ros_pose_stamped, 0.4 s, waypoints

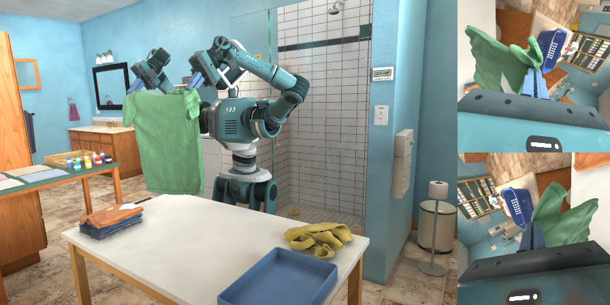R 567 -53 1389, 77 1 -64, -64 -1 -77, 2. L 565 260 1388, 77 0 -64, 64 1 77, 3. Base. Camera 1258 973 1382, -76 -62 -20, -63 78 -5
right_pose: {position: {x: 0.5672, y: -0.0525, z: 1.3889}, orientation: {x: -0.645, y: 0.637, z: -0.296, w: 0.302}}
right_gripper: {position: 0.0024}
left_pose: {position: {x: 0.5652, y: 0.2601, z: 1.3884}, orientation: {x: 0.637, y: 0.643, z: 0.301, w: 0.300}}
left_gripper: {position: 0.0031}
base: {forward: 0.0000, left: 0.0000, turn_left: 0.000}

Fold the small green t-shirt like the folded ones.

right_pose: {position: {x: 0.5672, y: -0.0524, z: 1.4125}, orientation: {x: -0.646, y: 0.636, z: -0.296, w: 0.302}}
right_gripper: {position: 0.0000}
left_pose: {position: {x: 0.5648, y: 0.2602, z: 1.4124}, orientation: {x: 0.637, y: 0.643, z: 0.302, w: 0.300}}
left_gripper: {position: 0.0000}
